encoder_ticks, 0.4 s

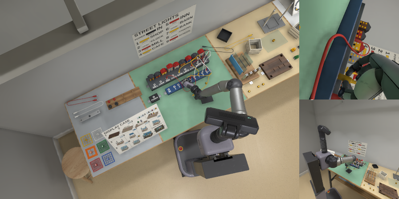R joints 87 17 38 95 -25 59 -97, 563 6 42, 84 -18 -51, 34 91 22, 5, tips 13 26 91, 15 49 93, 5 38 52, -9 36 47. Torso joints 818. Base. Camera -15 272 1687, 28 3 -96, -20 -98 -9
3043,2241,2476,3124,1760,2716,940,5,13,26,91,15,49,93,5,38,52,-9,36,47,818,0,0,2048

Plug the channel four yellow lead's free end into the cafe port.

3110,2282,2497,3245,1815,2699,908,11,14,23,90,14,56,91,5,37,60,-9,34,53,819,0,0,2048
